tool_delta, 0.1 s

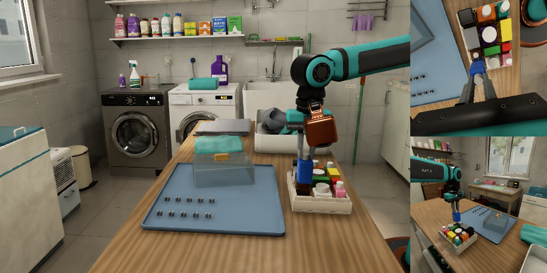R 267 310 834, 0 100 0, 99 0 -16, 19. Base. Camera 1293, -1 29 96, 100 3 0

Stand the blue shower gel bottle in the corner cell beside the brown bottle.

R500500529500500500490 B500500500
